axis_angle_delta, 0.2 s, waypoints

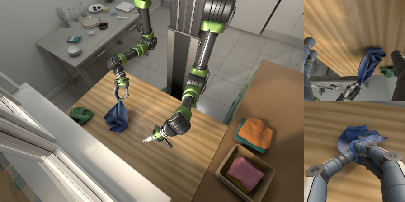R 516 -126 978, 67 19 -72, 30 -95 3, 0, tips 0 -6 142, 12 7 145, -12 6 144. L 590 205 1011, -15 -38 -91, 94 -35 -1, 126, tips 0 73 146, 12 -71 147, -12 -71 147. Base. Camera 820 407 1833, -40 -35 -85, -57 82 -7

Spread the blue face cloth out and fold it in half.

right position: -1.7 1.2 2.0; rotation: -0.12 -0.88 0.46 3.3; thumb: 0.0 1.4 -0.8; index: 0.0 -1.1 -0.5; middle: 0.0 -1.1 -0.5
left position: 0.0 0.0 0.0; thumb: 0.0 -0.1 0.0; index: 0.0 0.0 0.0; middle: 0.0 0.0 0.0
base: 0.0 0.0 0.0
